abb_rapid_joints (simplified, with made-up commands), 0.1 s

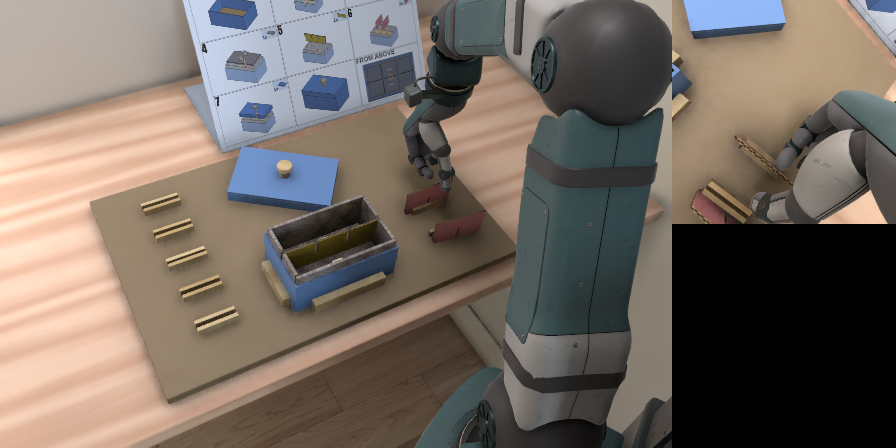R joints 53 19 106 55 -22, 317 -332 72, -52 31 -80, 69 -40 -60, 13, tips 16 20 124, 19 52 108, 6 43 75. Torso joints 491. Base. Camera 117 355 777, 30 -57 -76, -85 -52 6
MoveAbsJ [52.5,19.2,106.4,54.5,-22.1], v10, fine, tool0;
g_MoveTo 12.6;
Set_thumb [15.6,20.2,124.3];
Set_index [19.3,52.2,108.2];
Set_middle [6.3,43.4,74.6];
Set_torso [491.3];
Set_base [0.0,0.0,0.0];

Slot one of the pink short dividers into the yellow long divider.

MoveAbsJ [52.3,19.7,106.8,53.6,-21.9], v40, fine, tool0;
g_MoveTo 12.7;
Set_thumb [16.1,20.4,124.1];
Set_index [19.2,51.7,108.6];
Set_middle [6.2,43.5,74.9];
Set_base [-0.1,0.0,0.0];
